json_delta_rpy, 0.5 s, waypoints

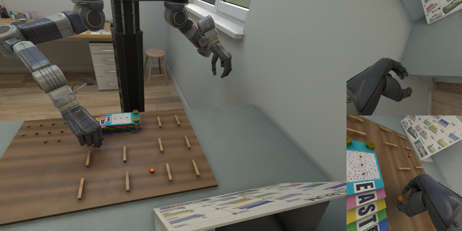R 507 -315 835, 0 0 -100, 87 50 0, 15, tips 15 26 124, 15 67 126, 7 44 74, -10 40 66, -21 39 60. L 391 308 945, 10 3 -99, -94 -34 -11, 30, tips 15 -24 125, 24 -69 125, 6 -69 126, -10 -40 66, -21 -39 60. Base. Camera 1000 -305 1311, -67 41 -62, 47 88 8

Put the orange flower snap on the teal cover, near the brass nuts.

{"right": {"position": {"x": 0.0, "y": 0.0, "z": -8.0}, "rotation": {"roll": 0.0, "pitch": -0.1, "yaw": -0.5}, "grip": 0.11, "thumb": {"thumb_x": 0.0, "thumb_y": 5.0, "thumb_z": 0.0}, "index": {"index_x": 1.0, "index_y": -6.0, "index_z": 0.0}, "middle": {"middle_x": -0.2, "middle_y": -0.2, "middle_z": 0.3}, "ring": {"ring_x": 0.1, "ring_y": 0.0, "ring_z": 0.0}, "little": {"little_x": 0.0, "little_y": -0.2, "little_z": -0.1}}, "left": {"position": {"x": -0.2, "y": -0.4, "z": 0.4}, "thumb": {"thumb_x": -0.1, "thumb_y": -0.2, "thumb_z": 0.0}, "index": {"index_x": 0.0, "index_y": 0.2, "index_z": -0.2}, "middle": {"middle_x": 0.0, "middle_y": 0.2, "middle_z": -0.1}, "ring": {"ring_x": 0.0, "ring_y": -0.1, "ring_z": -0.4}, "little": {"little_x": 0.1, "little_y": 0.3, "little_z": -0.1}}, "base": {"forward": 0.1, "left": 0.2, "turn_left": 0.0}}
